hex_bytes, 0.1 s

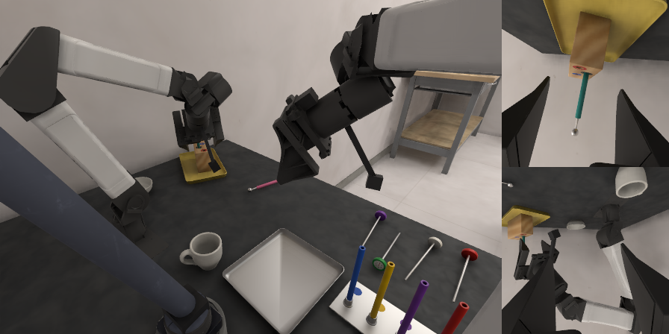R 60 228 402, -73 62 28, -29 9 -95, 75. L -156 313 690, -20 63 76, -96 3 -27, 75. Camera 1275, -1 49 87, 100 3 0

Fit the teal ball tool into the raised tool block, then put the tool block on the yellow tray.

80080080080080080000C80080D7F27F0803805007
